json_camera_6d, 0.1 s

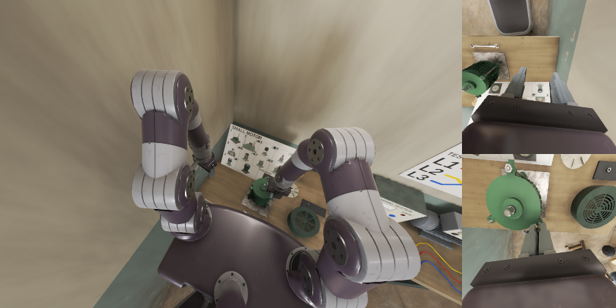R 206 199 751, 0 56 83, 97 20 -13, 9. L -112 82 732, 0 57 82, -78 -51 35, 50. Base. Camera 949, 0 -56 -83
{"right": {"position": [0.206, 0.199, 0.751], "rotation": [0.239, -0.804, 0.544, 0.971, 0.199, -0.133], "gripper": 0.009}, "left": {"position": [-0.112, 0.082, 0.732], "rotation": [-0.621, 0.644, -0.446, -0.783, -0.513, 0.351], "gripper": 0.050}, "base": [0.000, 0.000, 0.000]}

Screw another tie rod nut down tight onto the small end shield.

{"right": {"position": [0.207, 0.202, 0.753], "rotation": [0.239, -0.804, 0.544, 0.971, 0.199, -0.133], "gripper": 0.001}, "left": {"position": [-0.112, 0.082, 0.732], "rotation": [-0.622, 0.644, -0.445, -0.783, -0.513, 0.351], "gripper": 0.050}, "base": [0.000, 0.000, 0.000]}
